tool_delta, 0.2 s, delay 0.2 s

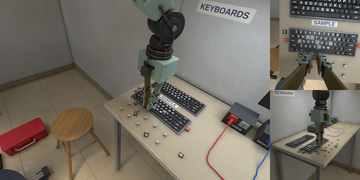R 94 444 437, -1 100 0, 64 1 -77, 15. Base. Camera 495, 5 65 76, 100 -8 0

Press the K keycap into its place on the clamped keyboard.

R523522500499501426496 B500500500
